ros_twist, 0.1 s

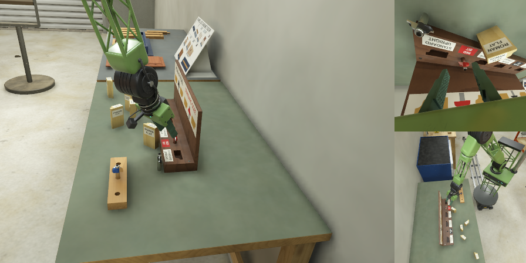R 829 -171 95, 51 -7 -86, 14 99 0, 50. Camera 136 -706 601, 74 45 -49, 55 -83 7

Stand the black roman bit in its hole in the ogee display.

twist: {linear: {x: -0.092, y: -0.006, z: 0.031}, angular: {x: 0.02, y: 0.10, z: -0.45}}
gripper: {position: 0.050}
